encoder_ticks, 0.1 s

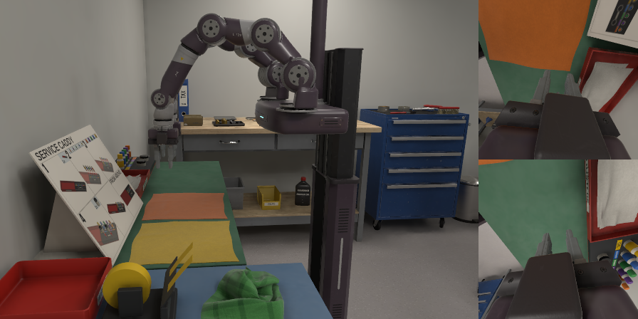R joints -13 46 20 85 -1 28 -73, 488 -93 116, 1 0 -100, 100 -5 1, 31. L joints -12 41 31 77 0 31 98, 492 94 118, 1 0 -100, 100 -7 1, 31. Torso joints 846. Base. Camera 390 1393 431, -12 -97 -22, -99 12 1
1900,2573,2277,3016,2039,2369,1216,31,1906,2517,2395,2923,2047,2395,3168,31,846,0,0,2048

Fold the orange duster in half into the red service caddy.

1853,2565,2284,3026,2040,2365,1263,36,1944,2486,2417,2963,2038,2372,3138,36,846,0,0,2048
